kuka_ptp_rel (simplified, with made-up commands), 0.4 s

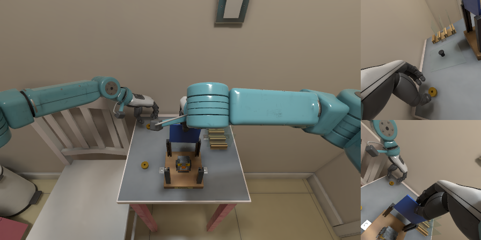R joints 85 21 -82 120 39 -99 91, 470 -16 187, 6 6 -100, 100 1 6, 0, tips 15 40 124, 23 53 125, 6 53 125. L joints 88 30 -99 67 103 -37 -27, 620 135 58, 0 0 -100, -58 82 0, 35, tips 15 -22 124, 24 -72 125, 7 -71 125. Torso joints 264. Base. Head 0 48. Camera 164 0 555, 67 0 -74, 0 -100 0

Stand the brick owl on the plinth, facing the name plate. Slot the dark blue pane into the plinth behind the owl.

R: PTP_REL {A1 -0.16, A2 -1.33, A3 -1.20, A4 -1.25, A5 -0.67, A6 -0.67, A7 -0.27}
L: GRIP(34.9)
